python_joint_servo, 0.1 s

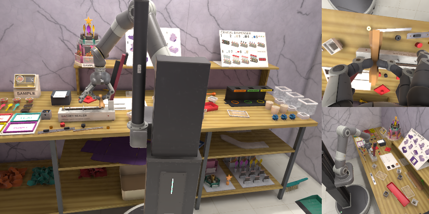R joints -52 25 -5 108 -12 54 -71, 407 383 158, 1 1 -100, -21 98 1, 8, tips 0 -18 158, 30 115 165, 0 13 160, -30 115 165. Torso joints 734. Base. Camera -1008 149 739, 91 -8 -40, -6 -100 7
arm.servo_j([-0.906, 0.438, -0.087, 1.883, -0.201, 0.947, -1.237])
arm.gripper.move(0.008)
arm.move_thumb(0.000, -0.018, 0.158)
arm.move_index(0.030, 0.115, 0.165)
arm.move_middle(0.000, 0.013, 0.160)
arm.move_ring(-0.030, 0.115, 0.165)
torso.move(0.734)
base.move(0.000, 0.000, 0.000)

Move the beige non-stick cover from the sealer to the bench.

arm.servo_j([-0.820, 0.389, -0.011, 1.962, -0.241, 0.918, -1.545])
arm.gripper.move(0.005)
arm.move_thumb(0.000, -0.017, 0.157)
arm.move_index(0.030, 0.115, 0.164)
arm.move_middle(0.000, 0.012, 0.159)
arm.move_ring(-0.030, 0.119, 0.162)
